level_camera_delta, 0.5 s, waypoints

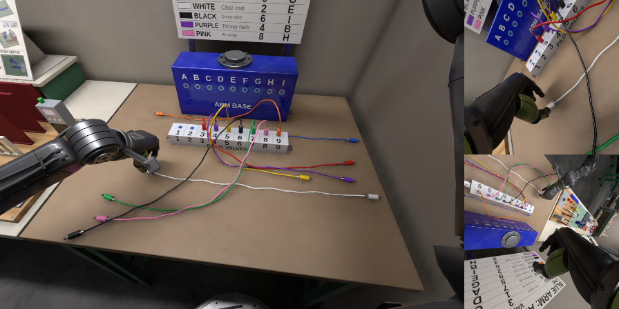R 74 30 549, -10 60 80, -68 54 -49, 15, tips 15 26 124, 15 68 125, 6 44 74, -10 40 66, -21 39 60. L -233 457 369, -20 98 8, -35 0 -94, 14, tips 15 -26 124, 15 -68 126, 6 -43 74, -10 -40 66, -21 -39 60. Base. Head -8 49. Camera 505, 0 75 66, 100 0 0

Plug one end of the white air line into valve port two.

R501500500500500500499t500500500i500499500m500500500r500500500l500500500 L500538499524502564499t501500500i500499500m500500500r500500499l500500500 B500500500
